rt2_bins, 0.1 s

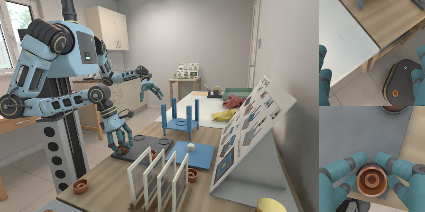R 318 -300 39, 32 -6 -94, -16 -99 0, 8, tips 19 -14 128, 19 11 127, -19 28 131, -19 -27 131. L 404 146 130, 28 -65 -71, -89 -46 7, 112, tips 19 66 131, 19 -66 131, -19 -66 131, -19 66 131. Base. Camera 473 -875 349, -2 96 -26, 100 1 -6

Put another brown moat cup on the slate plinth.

0 128 128 129 128 128 128 226 128 125 129 128 132 129 128 131 129 128 125 129 128 128 128 128 128 128 0 128 128 128 128 128 128 128 128 128 128 128 128 128 128 128
